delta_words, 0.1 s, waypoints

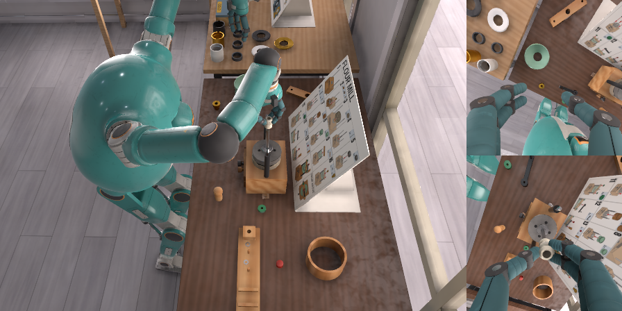R 76 927 868, 4 100 4, 88 -5 48, 11, tips 0 -14 144, 12 15 146, -12 14 146. L -6 876 1251, 0 100 -1, 40 -1 -92, 54, tips 0 36 145, 12 -35 146, -12 -35 147. Base. Camera 1221, -3 79 62, 100 3 0

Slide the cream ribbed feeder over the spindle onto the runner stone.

R down 17 tipaway 0 close 11t500519491i500481492m500483493 L right 0 tipaway 0 open 1t500501500i500500500m500500500 B500500500
